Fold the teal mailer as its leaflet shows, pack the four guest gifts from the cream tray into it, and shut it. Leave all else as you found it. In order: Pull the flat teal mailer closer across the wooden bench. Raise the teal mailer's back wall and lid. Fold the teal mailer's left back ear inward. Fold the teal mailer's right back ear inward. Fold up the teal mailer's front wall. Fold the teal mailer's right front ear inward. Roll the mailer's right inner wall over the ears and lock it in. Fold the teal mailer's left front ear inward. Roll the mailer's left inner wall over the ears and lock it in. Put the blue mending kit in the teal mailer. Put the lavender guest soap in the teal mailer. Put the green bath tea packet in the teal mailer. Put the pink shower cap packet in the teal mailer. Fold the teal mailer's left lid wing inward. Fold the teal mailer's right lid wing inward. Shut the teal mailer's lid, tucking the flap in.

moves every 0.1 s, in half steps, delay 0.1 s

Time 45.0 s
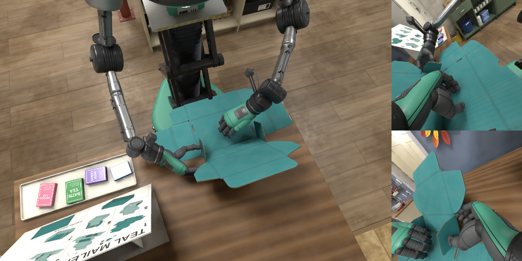C569 R506687302583536543542510410043t515521624i521578625m504579625r488578622l472579609e425659380 L535696334501600500591498541030t515476624i521431626m504430625r488430622l472428609e587649418

R508500516481506493500t502522492i500485497m500492499
R508500516479506492500t501510497i500488498m500492500r500493500l500494500
R507500514481506493500t500499502i500493499r500491500l500491500
R507502510489504496500t500494504i500495500m500497501r500490500l500490500
Rt500492505i500498501r500493500l500493500
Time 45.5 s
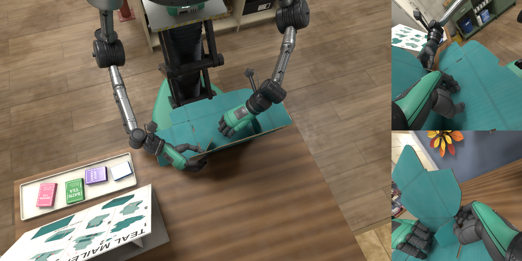C569 R507686305587537533537495407004t516547617i521564623m504567623r488571622l472573609e425662388 L535696334502600501591498541030t515476624i521431625m504430625r488430622l472428609e587649418

Rt500491504i500500501l500495500
R506502499t500493503i500501501r500497500
Rt500495502m500500501r500497500l500497500
Rt500496502
Rt500497501
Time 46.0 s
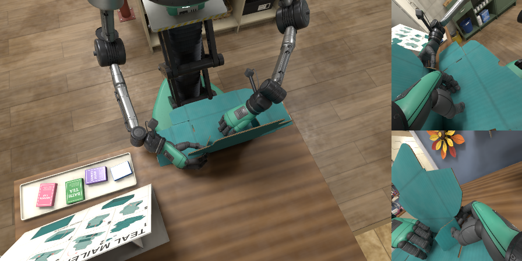C569 R507686306587537532537493407015t516536622i521565625m504566624r488563622l472565609e425663390 L535696334501600501591498541030t515476624i521431625m504430625r488430622l472428609e587649418

Rt500497501
hold
Rt500497500i500501500
Rt500498500
R504502498500502500500t500499500i501500500 Li498494501
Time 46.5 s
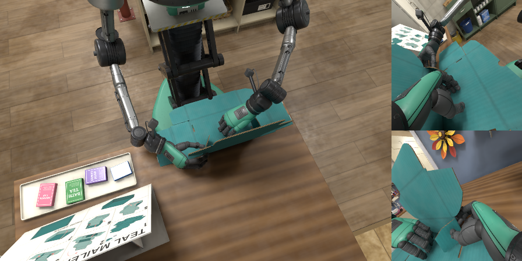C569 R508686306587537532537493407018t515533624i521566625m504566625r488561622l472563609e425663390 L535696334501600500591498541030t515476624i521431625m504430625r488430622l472428609e587649418

R507502501500506500500t500501500i500499500
R511502504500510500500i500499500r500501500l500501500
R513502505502514499500m500499500 Li499494501
R512502503504514500500t500497501i500499500m500496500r500502500l500502500
R513502500505512502500t501504499i500496499m500498499r500499500l500499500
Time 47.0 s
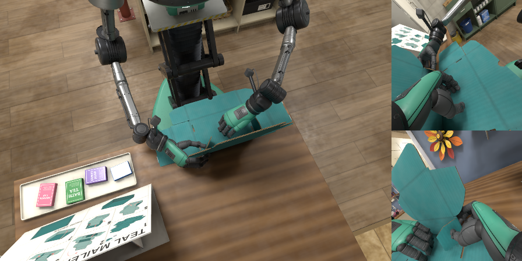C569 R509686306589536527531493405019t515533623i521567625m504566625r488562622l472564609e425664393 L535696334502600501591498541030t515476624i521431625m504430625r488430622l472428609e587649418

R513502499508510503500t502515495i500490497m500497498
R512502497511508504500t504527489i499485495m500495497 Lm500501500
R509502496508506503500t504530486i499482494m500493497
R505502497505504502500t502520490
R504502498t502517492i500483494m500495499r500499500l500499500
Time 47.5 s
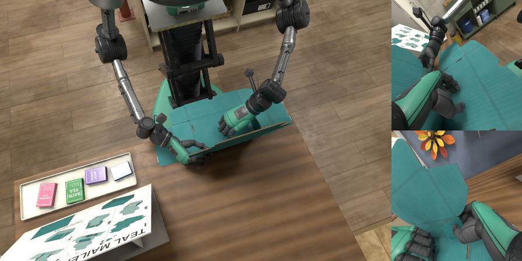C569 R511686306591537521523500403000t516546619i520561624m504560623r488561622l472563609e425664395 L535696334502600501591498541030t515476624i521431625m504431625r488430622l472428609e587649418

R504502498503500501500i500481493m500494498r500498500l500498500
Rm500493498 Lt500499501m499500501
Rt501517492r500498500l500498500 Lt500499500
Rt501515493i499483494r500498500l500498500 Li500494502
Rt500514494i498485494m501495498 Li500495502
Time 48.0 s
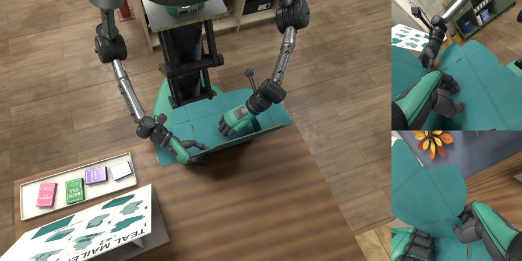C569 R511686306591537521522501402000t516545620i522560624m504559623r488559622l472561609e425664395 L535696334502600501591498541030t515476625i520430625m504431625r488430622l472428609e587649418

Rt500512495i498486495
R504502500t500510496i499489496m500497499 Li500495501m500499500
R503502501498496501500t500504499i501495499m500498500 Lt500501500
R500502500497494499500t501500500i502500500m499500500r500501500l500501500 Li500496501m501499500
R499502498497494499500t500499500i501501500m500501500l500502500
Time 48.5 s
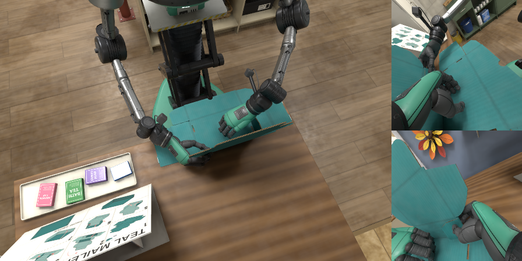C569 R511686306590537521523501403001t516544621i521560624m504559624r488558622l472559609e425664395 L535696334502600500591498541029t515475624i521430626m503431625r488430622l472428609e587649418

R497502499495492498500t500501499i500499499m500499499r500500499l500501500 Lm500499500
R495502498495490498500t500500499i500499499m500500499r500501500 Lm500499500
R492502497495490498500t500499500i500500499m500501500r500502500l500502500
R491502495497490499500t499489501i500507500m500508500r500510500l500508500
R491500495497490499500t499489502i499504500m500506500r500506500l500507500 Lm500501500
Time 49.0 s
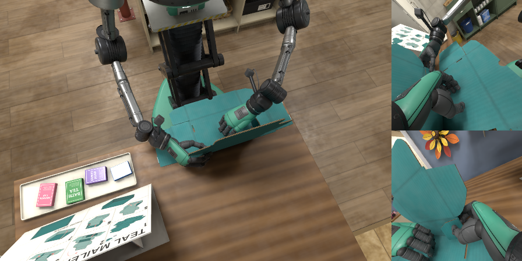C569 R510686306589536527530497405005t517542621i522563625m504561624r487560622l472561609e425663393 L535696334501600500591499541031t515476624i521430626m504430625r488430622l472428609e587649418

R492502493500484500500t498481503i499509501m500510501r500510500l500509500 Li500497501
R495502489501476502500t499484502m500503501r500503500l500504500
R497502484504468505500t499482501i499510500m500507501r500508500l501508500 Li500497500
R497502479507464506500t500496501i500503500m500501501r500503500l501504500
R492502477507466506500t500496501i500506500m500507501r500508500l500508500
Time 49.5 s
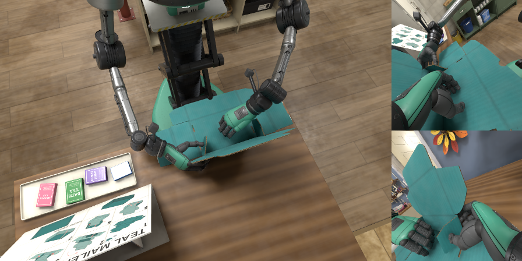C569 R508687305583537541545497411038t515520624i521575625m504571625r487570622l472572609e426661384 L535696334502600500591499541030t515476624i521430626m504431625r488430622l472428609e587649418

R486504476507472506500i500502500m500505500l500506500 Li499498501
R463502473507484506500t500498500 Lm500499500
R434502473509492505500i500499500m500501500r500501500l500501500
R416498495503498505500
R416492524492498506500i500498500
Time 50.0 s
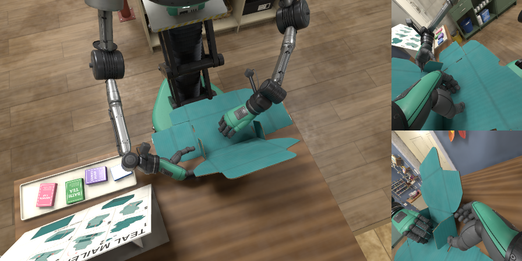C569 R500687300572537559562505422048t515516625i521580625m504578625r487578622l472580609e428654369 L535696334502600500591498541031t515476624i521430625m504431625r488430622l472428609e587649418

R426484544464494517500i500498500 Lt500499500
R435474546435486531500e405494565 Li500498501
R448470540420482537500e407484561
R459474535423482534500e421480557
R478484524447488523500
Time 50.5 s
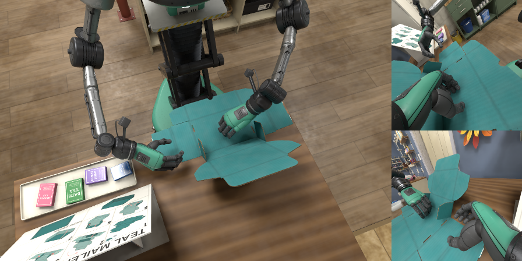C569 R481683308558569544568488428046t515516625i521577625m504577626r487578622l472580609e408653381 L535696334502600500591498541030t515476624i521430625m504430625r488430622l472428609e587649418

Li500499501
R500500500496498502500
hold
hold
R483516530481514507500
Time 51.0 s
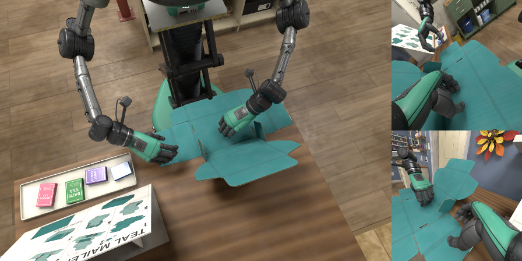C569 R478682311548583528574479436046t515516625i521577625m504577626r487578622l472580609e401651387 L535696334501600500591499541030t515475624i521431625m504430625r488430622l472428609e587649418

R468530564459528512500e458500637 Li499499501
R459538597447536514500e491512706
R455542607444536509500e545510737
R455544605448528502500
R460542589457510494500e532462648
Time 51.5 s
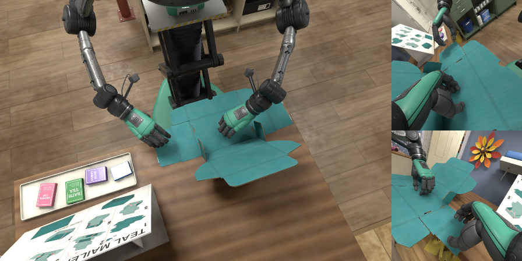C569 R471688326545589490561461431046t515516625i521577625m504577626r487578622l472580609e399653422 L535696334502600500591498541030t515475624i521431626m504430625r488430622l472428609e587649418

R471536574465492486500e543476597
R474536567467482482500e561496569
R480542580463468478500e544502537
R485552591458456476500e507504501 Li500498501
R511558590465452472500e496516473
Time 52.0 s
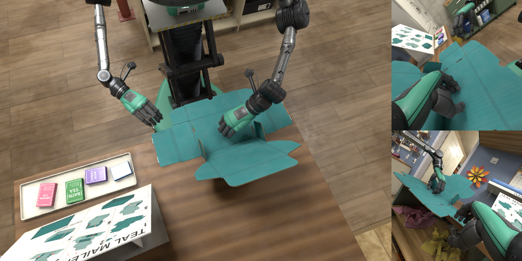C569 R463698346556575466558435452046t515516625i521577625m504577626r487578622l472580609e410648448 L535696334501600500591499541030t515475624i521431626m504430625r488430622l472428609e587649418

R543562577478458473500e508530461
R579556551490478478500e525532468 Li500499500
R598544525494498483500e526526479
R600530506498510490500e522518485
R589520496499514494500e524516491
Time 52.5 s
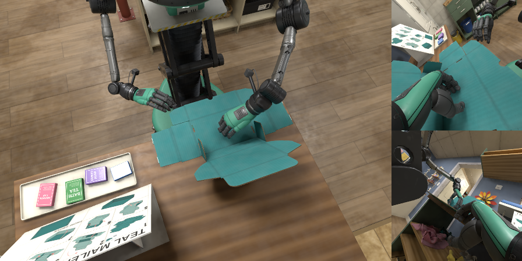C569 R475710362578555469552417480046t515516625i521577625m504577626r487578622l472580609e414653442 L535696334502600500591498541030t515475624i521431625m504430625r488430622l472428609e587649418

R573502486501510497500 Lt500501500
R556486478502506499500
R536468478502506504500
R524454486503510505500r500502500
R517438494508520512500e511466561 Li501498501
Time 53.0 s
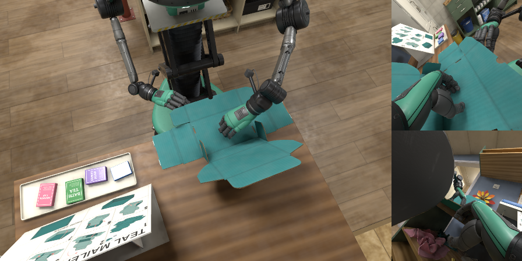C569 R491710359576553463547415476046t515516625i521577625m504577626r488576622l472580609e419655442 L535696333502600500591498542030t515476624i520432625m504431625r488430622l472428609e587649418

R515424495510534517500r500504500e516450581
R514418482518548525500r500505500e519442582 Li502497502m500500501
R518424467522554527500e508452558
R518442458522548523500r499506500e476480509
R516460459519536517500r499507500e412512440 Li502497501
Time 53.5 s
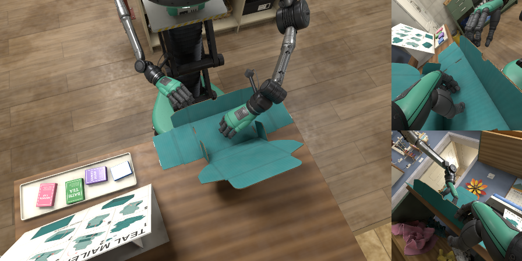C569 R494694356553569450548427451046t515516625i521577625m504577626r488575621l472580609e422645458 L536696333502600500591498542030t515476624i520432626m504430626r488430622l472428609e587649418

R514472460519530513500e377530379 Li502497501
R512480459520528515500m500502500
R516488448530524521500
R526498437543520526500m500502500e504562344 Li502496501
R526506442542514524500m500502500e529554365
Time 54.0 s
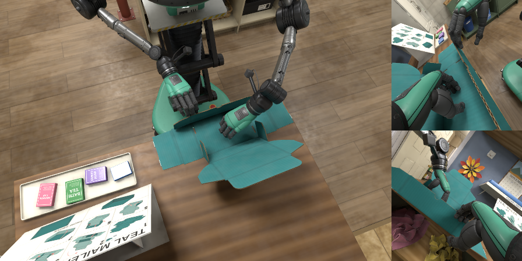C569 R497687346528583453541445427046t515516625i521577625m504576625r487580621l472580609e403651433 L535696333502600500591498542029t515476624i521432626m504431626r488430622l472428609e587649418

R520512458533508518500r500501501e539538413 Li502495500m500500499
R508510483514502507500m500503500
R496504506496498497500i500501500r500500501 Li501495501
R481500529476490487500r500499500
R467502547462484480500m500501501 Lt500499500i500497501
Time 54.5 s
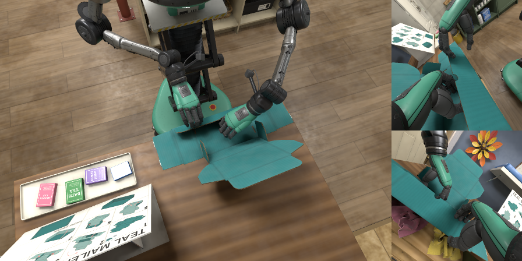C569 R500688340516594468541465416047t515516625i521577625m504578625r487580622l472580609e407658415 L536696333502600500591498542030t515476624i522431625m504431625r488430622l472428609e587649418

R462506551461480479500r500499500 Lt500494499i500501500m500501500
R468512539473482484500r500499500e482452599 Lt501491498i500503500m500502500
R474514521481486489500m499500500r500498500
R476518511488488493500 Lt500504501i500499501m500499501
R474526515494488496500e515480550 Lm500498501
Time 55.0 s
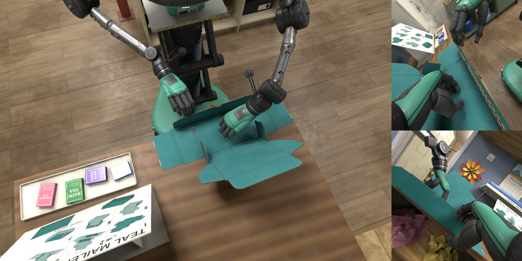C569 R494688348535579449543439434047t515516625i521577625m504579626r487579622l472580609e399647437 L535696333502600500591498542021t516469623i521432624m504433625r488430622l472428609e587649418

R472528515495490498500e465478488 Lm500497501
R480516509494492496500m500499500e446480455 Li501498502m500497501
Re464488466 Lt500503500i501498501
R500500500e491498491 Lt500503500i502498501
Rm501500500e500500500 Lt500501500i501497501
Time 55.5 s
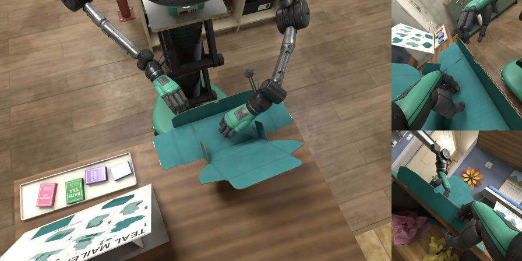C569 R489692351541574448546433442047t515516625i521577625m503578625r487578622l472580609e394642437 L535696333502600500591498542028t515475624i520433625m504431625r488430622l472428609e587649418

Re501500502 Li502496501
Re501500502
Re501502502
Re501500502
Re500500500 Lt500499500i501496502m499499501
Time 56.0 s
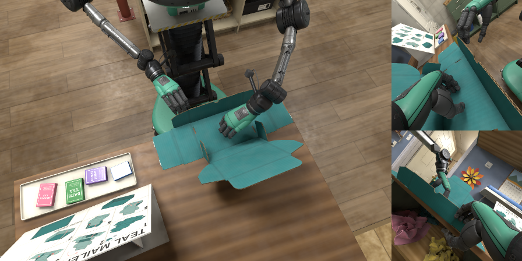C569 R489692351541575448546433441047t515516625i521577625m504577625r487578622l472580609e394642437 L535696333502600500591498542030t515476624i521432625m504430625r488430622l472428609e587649418

Re500500500
Re500500500
Re500500500
Rr500501500l500501500e500500500
R495500498503486501500t500496500i500504500m499505500r500505500l500505500e471488472 Li500495501
R485500501507464501500e428464412
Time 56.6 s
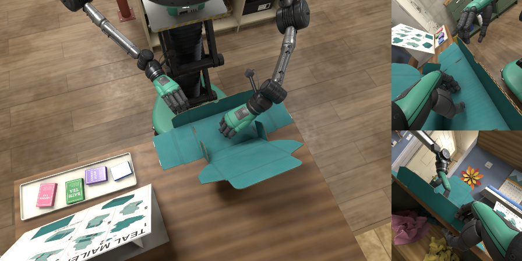C569 R489692351542575448546433441047t515516625i521578625m504577625r487578622l472580610e394642437 L535696333502600500591498542029t515475624i521432626m503430626r488430622l472428609e587649418

R478500499512450501500m500504500e398434349 Lm501500500
R477502498514448502500r500502500e408412318
R480502496515450504500e439402314
R481502498515452504500e469404336 Li501494501
R477502498517458508500t500497500i500503500m500502500r500503500l500503500e488414375
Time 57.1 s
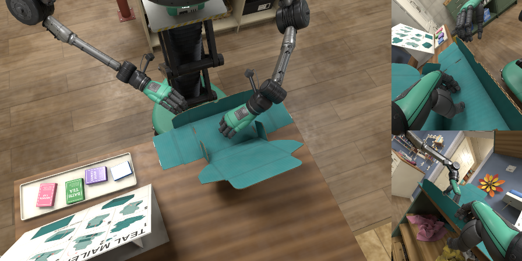C569 R485692353556579476569440459055t515512625i521581625m504582625r487583622l472584610e376626403 L535696333502600500591498542029t515475624i521432625m504430625r488430622l472428609e587649418

R471500494520470515500r500502500
R471498489517486518500m500502500l500503499
R481498491512502516500l500502499 Lm500501500
R489498494506512513500l500501499 Li501494501
R496498497503516512500
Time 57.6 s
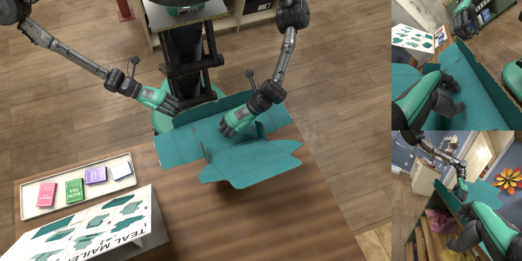C569 R478692352548588494581453464060t515509625i521584625m504584625r487585622l473588609e374610384 L535696333502600500591498541029t515475624i521432625m504430625r488430622l472428609e587649418

R501498497503516512500l500499500 Li501493501m499501500
R497498499505514511500
R489498496502514510500l500499501e511582641 Li500493501
R484498494501514513500e528580639 Lt500501500
R486502493501518513500e540572623
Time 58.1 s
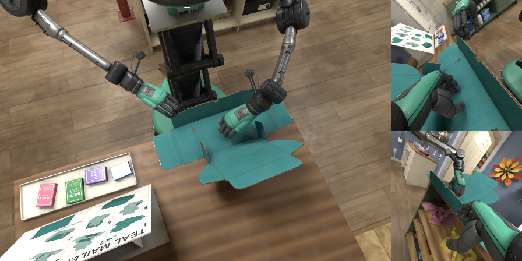C569 R477692351539592491579462452060t515509625i521584625m504584625r487585622l473587609e373620403 L535696333502600500591498541029t515475624i521431625m504431625r488430622l472428609e587649418

R492506493498532510500e563572629 Li501493502
R497514493491550509500e602580655
R502524486481562502500e642576670
R509536478472564491500 Lm501500501
R520532466473552490500
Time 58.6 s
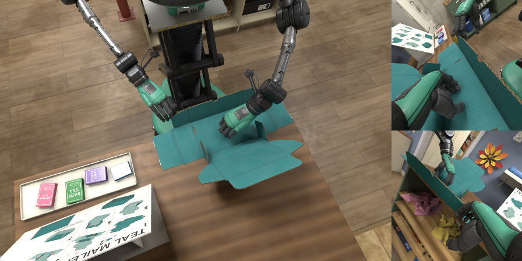C569 R474695348527592472559461429060t515509625i521584625m504584625r487585622l473587610e393639439 L535696333502600500591498541030t515476624i521431625m503431625r488430622l472428609e587649418

R525510455488534497500
R533482447504520503500e606546505 Li501493502
R539466446514516507500e596546483
R534466460514514507500e562538473
R521478479507508506500e499522470
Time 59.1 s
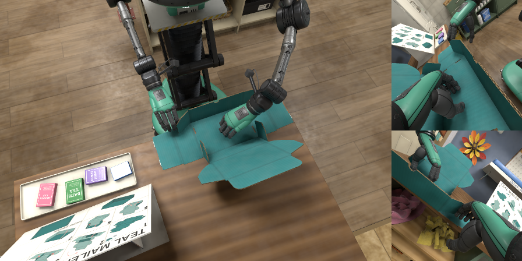C569 R481694337518591463539459418059t515509625i521583625m504584625r487585622l473587610e425651452 L536696333502600500591498542030t515476624i521431626m504431626r488430622l472428609e587649418

Re444508466
Re424502461
R499502498500500500500e423498454
Ri501502500e425496449 Lm499499500
R501500497e427492444 Li500492501
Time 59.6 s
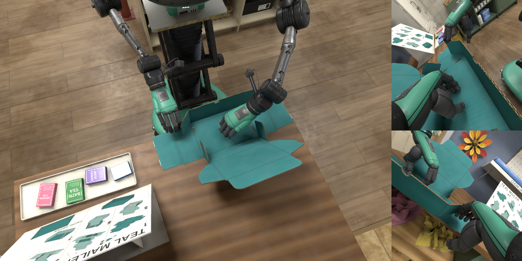C569 R482693336516592464538460416060t515509625i521584625m504584625r487585622l473587610e416654442 L536696333502600500591498542030t515476624i521431626m504431626r488430622l472428609e587649418

Re429490438
Re431486433
Re433482428 Lm500499500
Re437478422 Li501492501
R514494498503510496500t501502500i500499500m500499500r500499500l500499500e473494442
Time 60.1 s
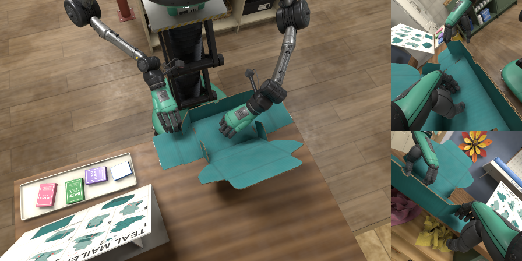C569 R482693336516592464538461416060t515509625i521585625m504584625r487585622l473587610e399651427 L536696333502600500591498541030t515476624i521431625m503431625r488430622l472428609e587649418

R535482499507526492500t501507500i499496500m500498500e537530485 Lm501499500
R555472503511542481500t501511499i499494500m500497500e594556531
R561474511513554472500t500499500i500501500m499500500e628558561
R550482512510548473500m500501500e611538558
R528492507504528485500 Li501492502
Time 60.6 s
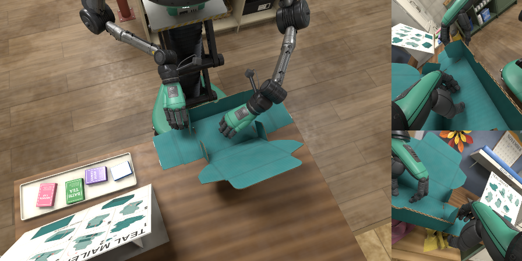C569 R492688337518592466505464407052t515515624i520581625m504582625r487584622l473586610e410658426 L536696333502600500591498541030t515476624i521431625m504430625r488430622l472428609e587649418

R507498501i501503500
hold
hold
Lm499500500
Rt500501500i501500500m500499500r500499500
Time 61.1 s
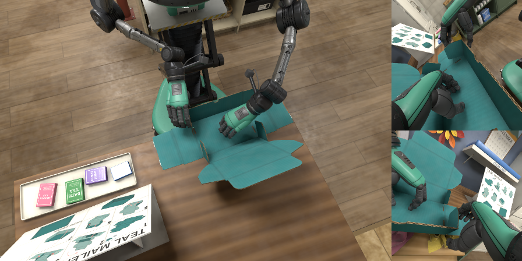C569 R494687338519592465497465406058t515511625i521585625m504583625r487584622l473586610e418660430 L536696333502600500591498542030t515476624i521431625m504430625r488430622l472428609e587649418

R503500496503494501500t500502500i500499500r500497500l500498500
R506498493507488501500t500509500i500496500m500498500r500495500l500495500
R509496491508482503500t501519497i499490499m500495499
R513494490509478505500t502529494i499484498m500491498r500496500l499496500
R514496491509476505500t502528492i500483497m500489498r500496500l499497500 Li500492502
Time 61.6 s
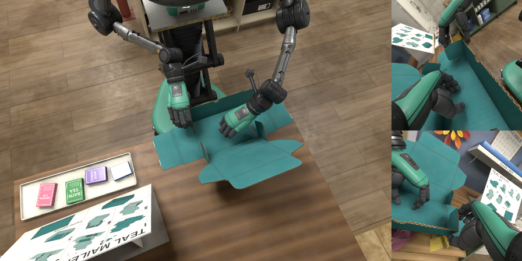C569 R495687337521593470506468405042t515522624i521579625m504580625r487579622l473581610e416660427 L536696333502600500591498542030t515476624i521431625m503430625r488430622l472428609e587649418

R514492491507476501500t502517495i500489498m500493499r500495500l500495500
R512492497503476501500t502512497i500491499m500492500r500493500l500493500
R511492499498476501500t501505499i500495500r500491500l500491500
R512494503494476501500r500492500l500492500
R511496506491476500500t502504500m500497500r500493500l500494500 Li501491502
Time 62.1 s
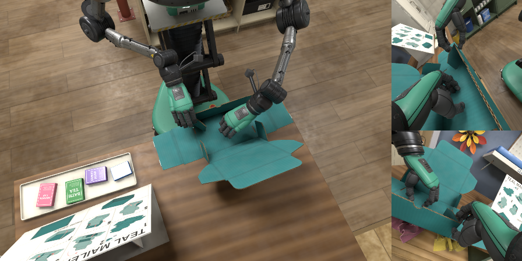C569 R498686337523595477526472408015t514536621i520566624m504567624r487569622l472571610e410660418 L535696333502600500591498541030t515476624i521431625m503430625r488430622l472428609e587649418

R512496507493480499500t502506499i500497500
R511498508493486499500t503507499i500496500m500497500l500497500
R509500509492496497500t503514494i500492498m500496499
R510502511491504495500 Li501491502
R509502514493512494500t503517492i500491497m500496499
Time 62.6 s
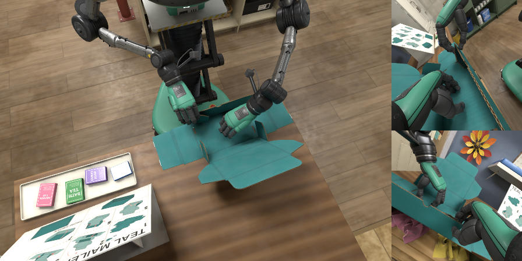C569 R500685339527593474536465413006t516541620i520561624m504563623r487564622l473566610e405657416 L536696333502600500591498541030t515476624i521431626m503430625r488430622l472428609e587649418

R508502512491518495500t502513494
R508502512492518493500t503514493i500490496m500497499
R510502511493514494500i500489496
R508502507496508497500t504517493i500485495m500493499r500495500l500495500 Li501490501
R508500503499504498500t505517493m500493498
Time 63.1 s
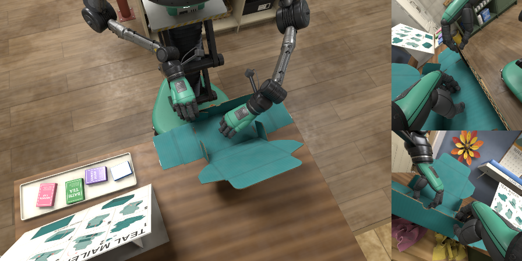C569 R501685342527589464523458412000t514546618i520561623m504560623r487564622l473565610e411658428 L535696333502600500591498541030t515476624i521432626m503430625r488430622l472428609e587649418

R507500501i500485495 Li501489501
Rm501492497r500496500l500497499
R507502501500498500500t504510496i500489496m501494498
R508502498503496501500t503504499i500493498m500496499r500498500l500499500
R506502495505494502500t501502499i500497499m500498499r500501500 Li501489502
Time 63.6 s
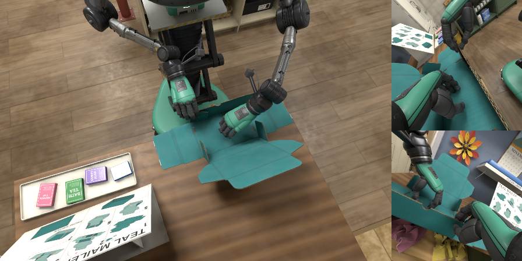C569 R501685342527589464522458412000t514545620i520560624m505560624r487557622l473559609e412658430 L536696333502600500591498541030t515476624i521431625m503430625r488430622l472428609e587649418

R506502493508492503500t500501500i500499500m499500500r500502500l500501501
R502502490511490504500t500500499i500501500m500501500r500503500l500502500
R501502488511488506500t501501500i500499500r500501500l500501500
R499502487511488506500i500500499r500502500l500502500
R494500487509490505500t501500500m500501500
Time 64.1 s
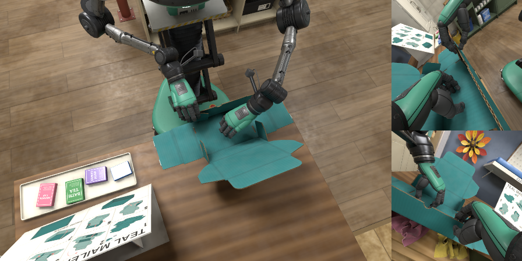C569 R501685340526593472531465412003t513543620i520562625m504561624r487559622l473561609e409658422 L536696333502600500591498542031t515476624i521430625m503430625r488430622l472428609e587649418

R492502488505496502500t500491501i500507500m500507500r500509500l500508500
R490504489503506501500t500488503m500505501r500505500l500506500e497500495
R488506493499526498500t500483503i501510501m500507501r500509500l500508500
R486506493497550495500t500485503i501506501m500502501r500503500l500504500
R482508495497558493500t500482501i501507500m500507500r500507500l500508500
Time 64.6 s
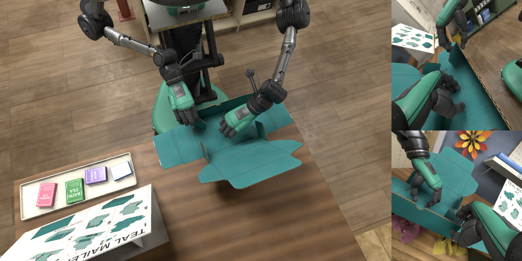C569 R498686338524593473524468408026t515528623i520571625m504567625r487568622l473569610e409659419 L536696333502600500591498541030t515476624i521431625m503430625r488430622l472428609e587649418

R477508493495550494500t501480500i500508500m500509500r500509500l500510500e556506553
R465510488489510505500t501489500i500505500e474490501
R450510484484462518500t500499500i500501500m500505500e389466453
R435512484480438523500t500506500
R427514490476438520500
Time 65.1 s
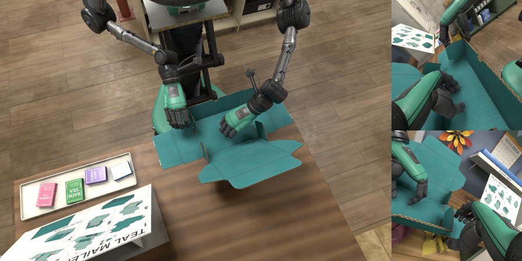C569 R490688336518591463518460410051t515511624i521578625m504577625r487578622l473580610e410658427 L536696333502600500591498541031t515476624i521430625m503430625r488430622l472428609e587649418

R439514498475458507500
R459514506477478498500
R473514513480492490500
R475514512479496488500
R476514509479496488500
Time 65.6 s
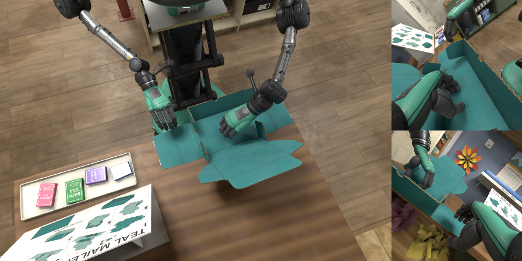C569 R478690336528582451540443428047t515516624i521578625m504577625r487578622l473580610e392644429 L536696333502600500591498541031t515476624i521431625m503430625r488430622l472428609e587649418

R475518512481494489500 Li500490501
R474520515481494489500
R480516514485496492500
Lm501501500
R499500498496500497500
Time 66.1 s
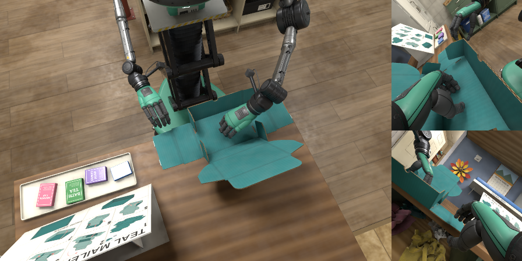C569 R472694339536571440537430439047t515516624i521578625m504577625r487578622l473580610e423647456 L536696334502600500591498541031t515476624i521430625m503430625r488430622l472428609e587649418

hold
Li501490502
L502516504t500503500i501486502m500496501r500496500l500496500
L502500504t500510500i501479501m500488501r500491500l500491500
L500484504t500516500i501471499m500485500r500488500l500486500
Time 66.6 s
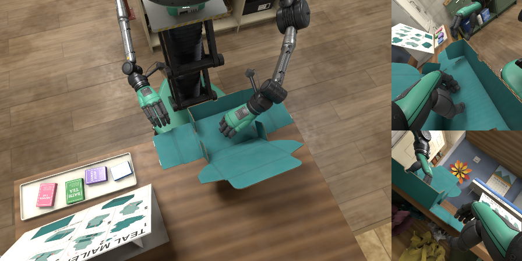C569 R472694339537570439537429440047t515516624i521578625m504577625r487578622l473580610e426647457 L536696334502600500591498541033t515478624i521429625m504430625r488428622l472426609e587649418

L499482503501494497500t500513500i500472497m500484499r500488500l501491500
L500486500498486501500i500495499m500493500
L502494504499474503500t500502500i499509501l500497500
R501500502 L503498507497462504500i500513501
L503498507497454504500i500509501m500501500
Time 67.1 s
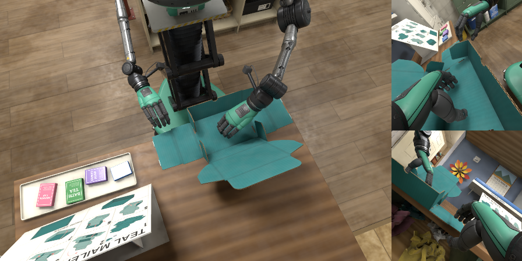C569 R472694338537571440537429440047t515516624i521578625m504577625r487578622l473580610e426647457 L536693334502600501585498552066t515492624i521409625m504414626r488414622l473413609e588649420

L503500505497452504500
L503500505497454504500
Rt500499500i500502500m500502500r500502499l500502499 L501500506497460504500
Re492500497 L502500504497470504500
R501508502499500498500 L501502502498480501500
